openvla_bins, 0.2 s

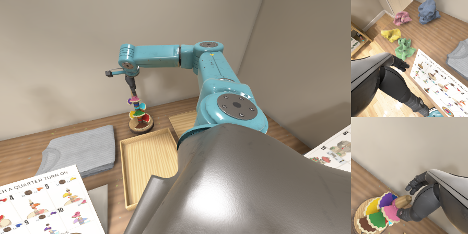R -218 -140 682, 0 73 69, -32 -65 69, 49, tips 15 15 124, 24 79 125, 7 79 125. L -545 185 132, 42 44 79, 88 -42 -23, 96, tips 15 12 123, 21 -106 124, 4 -106 125. Base. Head -71 43. Camera 630, 0 -73 -69

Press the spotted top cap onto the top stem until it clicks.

141 113 115 128 128 128 154 128 127 128 128 129 128 128 129 128 128 128 128 128 128 128 255 128 128 128 128 128 128 128 128 128 128 128 128 128 128
